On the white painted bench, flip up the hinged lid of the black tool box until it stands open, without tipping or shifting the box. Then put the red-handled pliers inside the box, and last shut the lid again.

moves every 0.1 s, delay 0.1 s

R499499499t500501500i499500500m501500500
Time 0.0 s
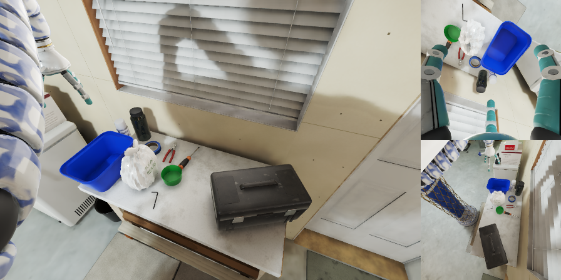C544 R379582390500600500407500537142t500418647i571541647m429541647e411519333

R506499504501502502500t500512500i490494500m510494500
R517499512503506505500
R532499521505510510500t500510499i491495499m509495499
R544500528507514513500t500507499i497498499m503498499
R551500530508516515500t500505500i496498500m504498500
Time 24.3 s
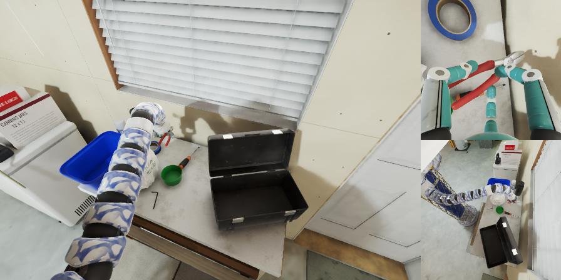C544 R436675448500590544587478545040t500467646i514508642m470519647e434611350

R499470499e500469502
R499469499e500469502
R499468499e500468502
R498468499e500468502
R499468498e500468502
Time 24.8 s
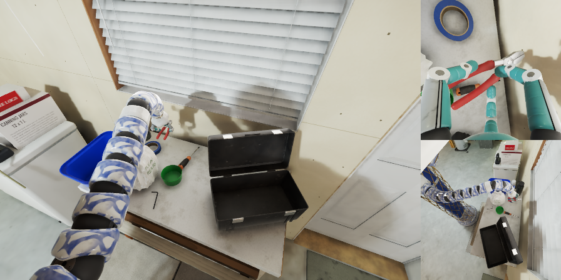C544 R436663448500590544587478545040t500467646i514508642m470519647e434599350

R499468498e500468502
R499468499e500468502
R498470499e499469502
R498470499e499469502
R498470499e499469502
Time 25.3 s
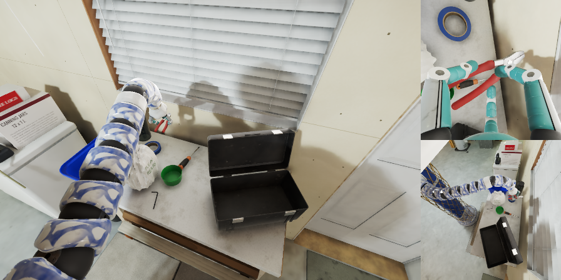C544 R436650448500590544587478545040t500467646i514508642m470519647e434587350

R499469499e500469502
R499468499e500468502
R498469499e500468502
R498469498e500468502
R498469498e500468502
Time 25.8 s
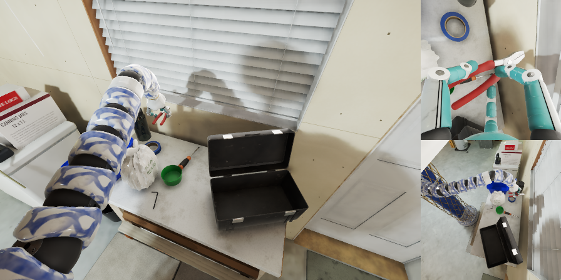C544 R436638448500590544587478545040t500467646i514508642m470519647e434575350

R499468499e500468502
R499468499e500467502
R498470499e500469502
R498470499e500469502
R498471499e500470502
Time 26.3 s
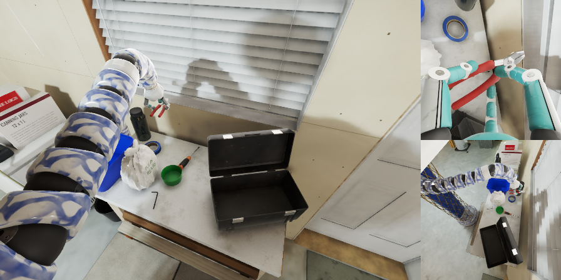C544 R436626448500590544587478545040t500467646i514508642m470519647e434562350

R498472499e500471502
R498476498e499473502
R499481498
R499486498
R498491499e500489502
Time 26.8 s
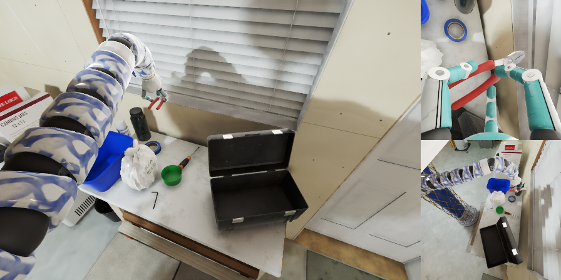C544 R436615448500590544587478545040t500467646i514508642m470519647e434551350

Re500493503
hold
hold
hold
R509498491500502499500
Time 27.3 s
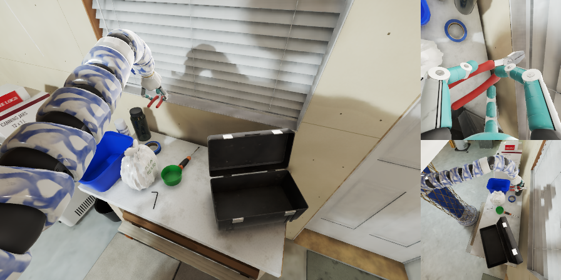C544 R436614448500590544587478545040t500467646i514508642m470519647e434550350

R519498483501504499500t501513496m512481493
R530498474502506499500
R536500468502507499500
R540498465503508499500
R543498463503509499500
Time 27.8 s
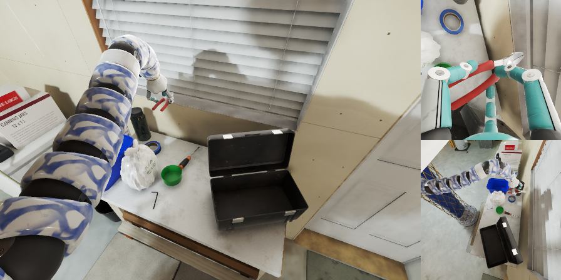C544 R446613440504589546589476539041t500467646i514508642m468517647e439558343

R546498461503510499500
R549499459502511498500
R551499458502511498500
R552498458503511498500t501514496m514484493e499524474
R552500456502511498500e498521476
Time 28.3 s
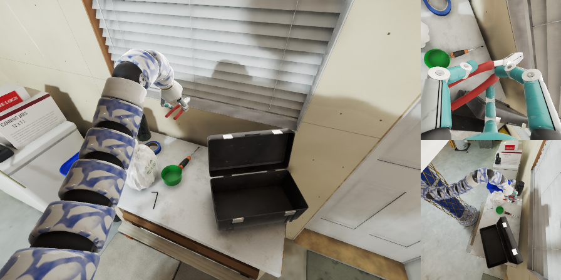C544 R466612424512586549593473524041t500467647i514508642m468517647e442573330

R551500456502511498500e497519479
R550501456502512498500e495518482
R549504455502512498500e496518484
R548506454501512498500e497517486
R546510451500511498500e498518487
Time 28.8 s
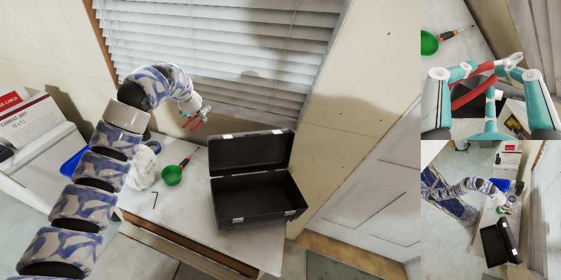C544 R488613406522584550595471508041t500467647i514508642m468517647e440581321

R543512450500511499500e501520490
R540516449499511500500
R538520448499511501500
R534523449498510501500
R533525449498510501500t501514496m515484493
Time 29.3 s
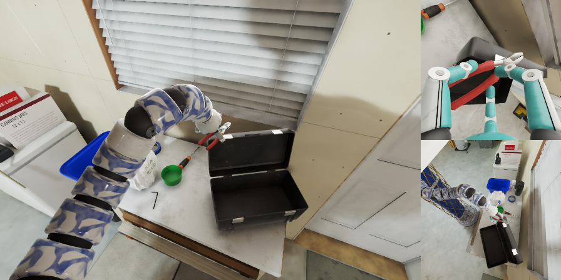C544 R507619385528584547596472493041t500467647i514508642m468517647e440589315

R531531451497510501500
R530536454497510502500
R531541460497510502500
R531546466497509502500
R530551473497508502500
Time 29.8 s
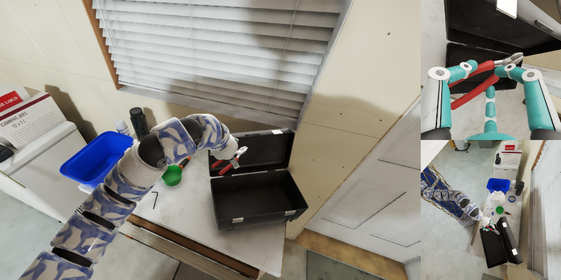C544 R521634365532586540594474480041t500467647i514508642m468517647e444600308

R529555479497507502500
R528557486498507502500
R527558491498506502500
R526559496498505502500
R525559497498505502500t501514496m516485493
